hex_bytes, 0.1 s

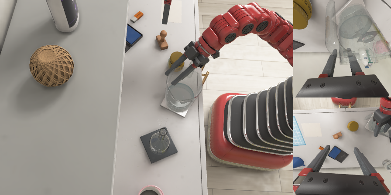R 104 725 660, 0 100 0, -16 0 -99, 80. L 130 841 465, -62 69 -37, 46 -6 -89, 34. Camera 962, 5 91 42, 100 -5 0

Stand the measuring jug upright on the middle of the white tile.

8008008008008008000007FE7F6797800800800946
